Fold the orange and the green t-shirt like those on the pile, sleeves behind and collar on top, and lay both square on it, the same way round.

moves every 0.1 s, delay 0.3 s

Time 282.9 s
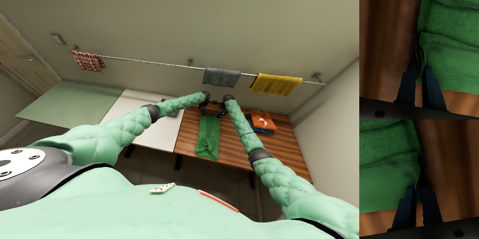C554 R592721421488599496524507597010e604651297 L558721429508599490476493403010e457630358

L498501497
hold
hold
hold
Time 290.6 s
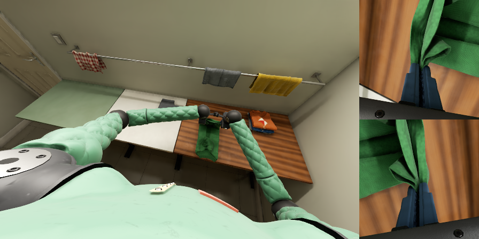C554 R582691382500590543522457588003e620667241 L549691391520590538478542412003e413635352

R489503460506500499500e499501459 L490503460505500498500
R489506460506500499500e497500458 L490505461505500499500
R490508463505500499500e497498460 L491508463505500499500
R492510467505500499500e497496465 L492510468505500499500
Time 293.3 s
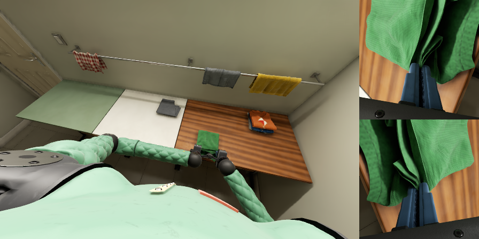C553 R570712335506574567518433572003e616664182 L537712343526574562482567428003e399654327

R497504491507500498500 L497504492507500498500
R497505490508500498500 L497505491508500498500
R497504491508500498500 L498504491507500498500
R498503494506500499510 L498502493505500499510
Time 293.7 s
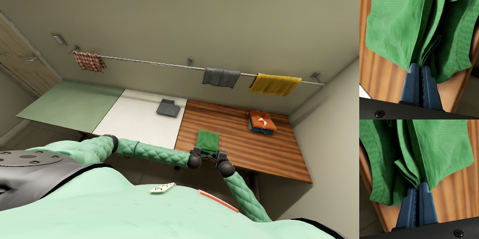C554 R570713333507571570517430570003e614663180 L536713342527571565483570430003e399654325

R499501497503500499505 L498500497503500499506
R500498500501500499513 L499499500501500500509
R500497501500500500500 L500498501
R499497500500500500505 L500496500500500500509
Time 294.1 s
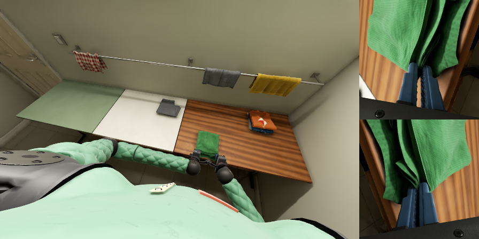C553 R569715331508564576516424562003e609663173 L536715339528565571484576437013e399657322

R499497497 L499497498e500497503
R498498495 L498498496e500498503
hold
hold
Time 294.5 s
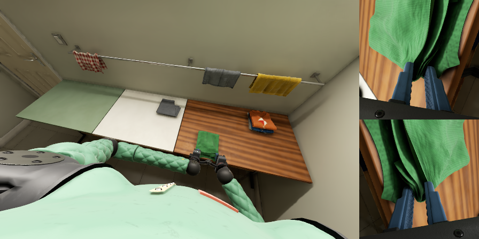C553 R569715330508564577515423562017e609663172 L536715339528564571484576437018e399657322

hold
hold
hold
hold
hold
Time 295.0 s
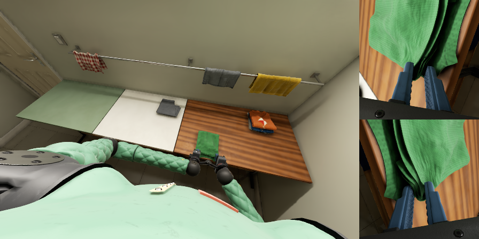C553 R569715330508564577515423562017e609662171 L536714338528564571484576437018e399656323

L499500499
hold
L499499499
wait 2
R498498493 L498499493
R497498487 L496499486
R496499485 L495498483
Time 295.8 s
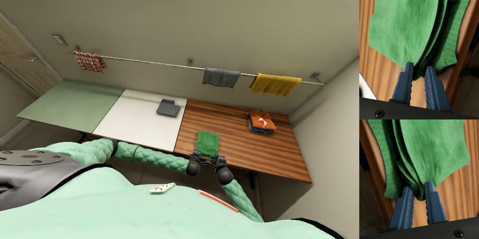C553 R569715330508564577515423562017e609662171 L536715338528564571484576437018e399656322

R496498486499500500505 L496497485500500500505
R497492493496500501500 L498492492496500501500
R499486499492500502511 L499486499492500502511
R501482503488500503500 L500483503488500503500e500491514
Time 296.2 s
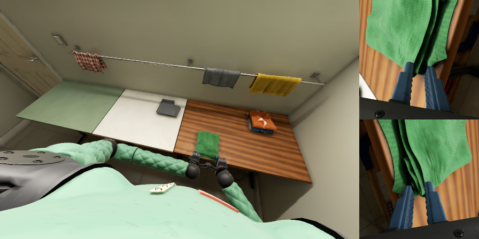C553 R568715325508564576515423562017e608661167 L534715334528564571484576437018e398657320

R501481505484500504505 L501482505484500504504e502489518
R501486509483500504500 L502485510483500504500e504490518
R503491514484500504504 L503491514484500503505e505491518
R504493521484500504500e506513549 L505494521485500503500e507489520
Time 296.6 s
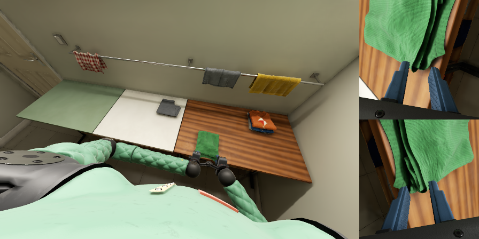C553 R568710325507572569518431570028e615660172 L534710333526572564482569429029e398656323

R505494527484500504503e503513555 L506495526484500504503
R505496528485500503500e501512555 L506496527485500504500
R506498525486500503500e500510551 L505497525486500503500
R504500520487500503500e498507544 L503500520487500503500
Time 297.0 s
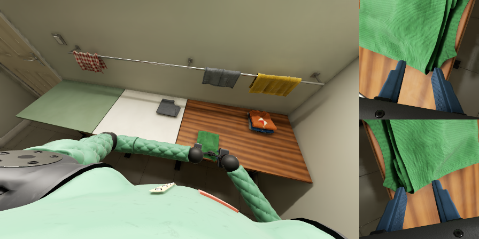C553 R569706330502587549522451585037e620664189 L536706339522587544479549415038e399651330

R503501516488499503504e496506539 L503502517488500503503
R503503514488500503500e495505536 L503504514489500502500
R502506512490500502500 L502506512490500502500
R501505510492500502500 L501505510492500502500
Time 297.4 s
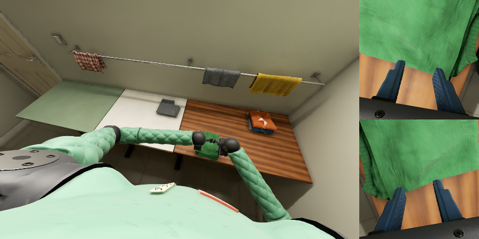C554 R572705341497595530524471593040e621668208 L538705349517595525476528407041e403647337

R501504506495500501500 L501504506494500501500
R500501503498500500500 L500502502
R499500500499500500500
hold
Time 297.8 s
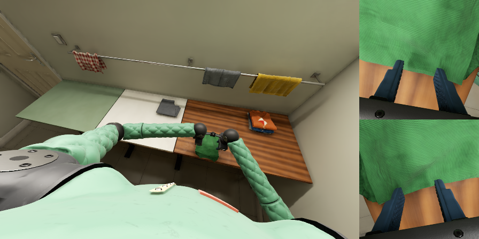C554 R573708346493599515524487596044e619669220 L540708355513599510476513404044e407646340

hold
R499505501498500501500 L500505501497500501500
R499513503495500501500 L501513503495500502500
R499517504493500501500 L501517503494500502500
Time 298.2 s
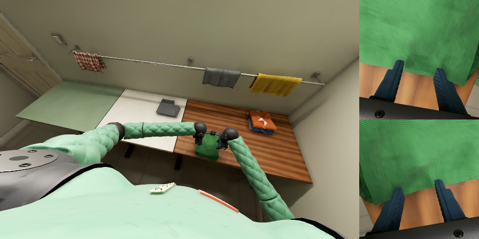C554 R573709347492599512524490597044e619669222 L540709355513599507476510404044e408646340

R499518503493500501500 L501518502494500501500
R499514501496500501500 L500514501496500500500
R499509499 L500510499
R499506498 L499506498500500500500
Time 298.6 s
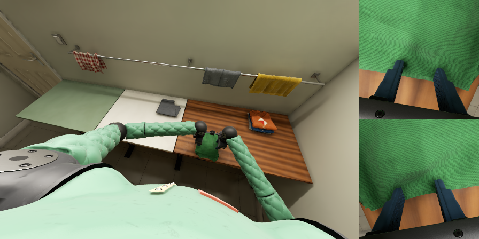C554 R573714349491599506524496597044e617670226 L540714356510599501476504403044e410646340

R499504499 L499504498
R499502499 L499503499
hold
R499501497 L498502497
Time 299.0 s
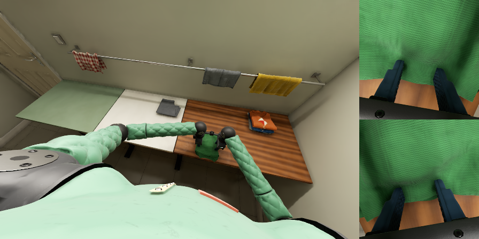C554 R573719349490599502524500597044e616670227 L541719356510599497476500403043e412648339

R498501494 L498502494
R497501490 L497502490
R497501488 L496502488
R497501486e497502492 L495502486
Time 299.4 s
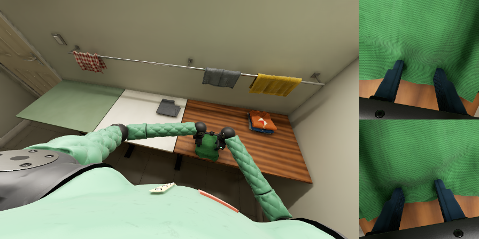C554 R573720349490599503524500597044e617671227 L541720357510599498476500403043e412648339

R496501484 L495502485
R496501484 L495502485
R496501485 L496502484
R497501486 L496502485
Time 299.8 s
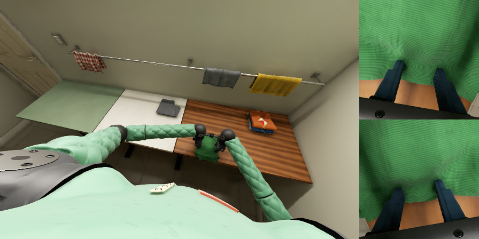C554 R572720345490599503524500597044e617671223 L540719352510599498476500403043e410649338

R497501488 L496502487
R498501491 L497502490
R498501493 L498502493
hold
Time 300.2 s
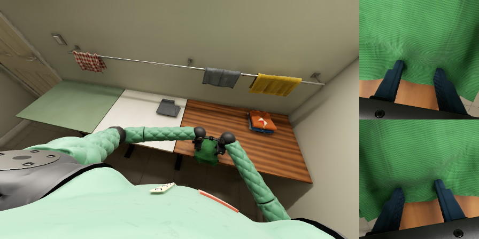C554 R571719339490599503524500597044e617670218 L538719347510599498476500403043e408650336

R499501497 L499502497
hold
hold
hold
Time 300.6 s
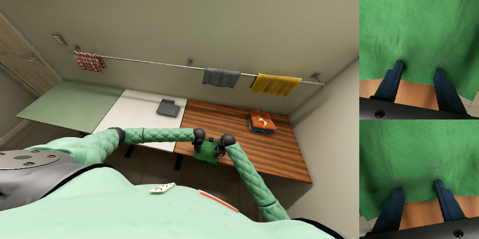C554 R570720337490599503524500597044e617670217 L538719345510599498476500403043e408650335

R499493498502500500500 L499494498502500500503
R499485498504500499504 L499485497504500499505
R500478497506500498500 L499479497506500498500
R500475497508500498506e503497491 L499476497508500498506
R499480495510500498500 L498479496510500498500
